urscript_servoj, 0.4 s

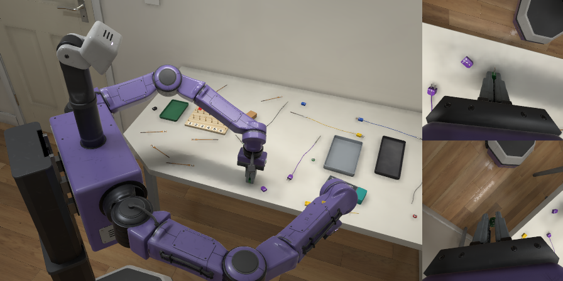R joints 88 61 92 79 66 112 152, 543 -361 92, -10 22 -97, -17 96 23, 15. L joints 106 -2 51 66 104 75 -102, 553 -23 18, 0 0 -100, -71 71 0, 7. Torso joints 661. Base. Camera -45 -885 1078, 35 68 -65, 89 -45 0
servoj([1.5389, 1.0608, 1.6105, 1.3857, 1.1529, 1.9585, 2.6443]) # right
rq_move(213) # right
servoj([1.8564, -0.0403, 0.8884, 1.1456, 1.8139, 1.3083, -1.7837]) # left
rq_move(236) # left
set_torso([0.661])
set_base([0.000, 0.000, 0.0000])

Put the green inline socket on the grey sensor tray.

servoj([1.5878, 1.1313, 1.5543, 1.3132, 1.0244, 1.9274, 2.6516]) # right
rq_move(255) # right
servoj([1.8500, -0.0425, 0.8868, 1.1386, 1.8124, 1.3094, -1.7878]) # left
rq_move(152) # left
set_base([0.000, 0.000, -0.0001])
